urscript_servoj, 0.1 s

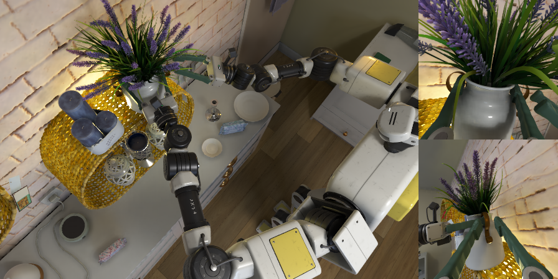R joints 98 -3 -81 67 24 -10 -110, 725 245 1481, 56 71 42, 79 -62 0, 30. L joints 142 62 -121 103 2 -21 -76, 770 364 1496, 96 -28 7, -28 -96 -1, 111. Torso joints 538. Camera 253 629 2285, 25 -30 -92, -71 -70 4
servoj([1.7048, -0.0507, -1.4111, 1.1731, 0.4215, -0.1736, -1.9197]) # right
rq_move(193) # right
servoj([2.4803, 1.0819, -2.1054, 1.7946, 0.0349, -0.3732, -1.3322]) # left
rq_move(26) # left
set_torso([0.538])

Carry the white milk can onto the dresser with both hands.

servoj([1.7118, -0.0678, -1.4063, 1.1418, 0.4139, -0.1634, -1.9117]) # right
servoj([2.4796, 1.0829, -2.1032, 1.8016, 0.0308, -0.3830, -1.3168]) # left
rq_move(66) # left
